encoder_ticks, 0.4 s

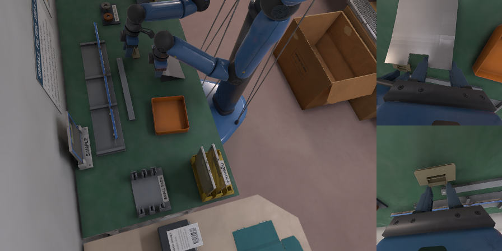R joints -11 -3 107 -3 -90 15, 465 -156 48, 25 -1 -97, 8 100 1, 35. L joints -30 -3 117 8 -106 22, 369 11 96, 4 -19 -98, 19 97 -18, 52. Torso joints 702. Base. Camera 600 696 1082, -24 -35 -90, -93 35 12
1925,2012,3269,2009,1025,2216,35,1705,2015,3374,2144,841,2304,52,702,0,0,2048

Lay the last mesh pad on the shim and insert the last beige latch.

1946,2010,3272,2014,1026,2196,29,1652,2057,3279,2037,832,2382,47,702,0,0,2048
